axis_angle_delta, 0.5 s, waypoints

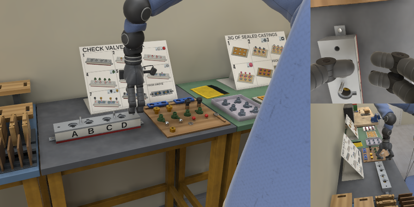R 669 -38 93, 3 -1 -100, -86 51 -3, 20, tips 0 -22 159, 15 20 160, -15 20 160. Camera -52 579 520, 65 -65 -39, -71 -70 0

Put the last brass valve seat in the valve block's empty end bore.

position: -10.5 -8.4 -1.7; rotation: -0.01 0.16 -0.99 9.6; gripper: 2.0; thumb: 0.0 0.0 0.0; index: 0.0 0.0 0.0; middle: 0.0 0.0 0.0
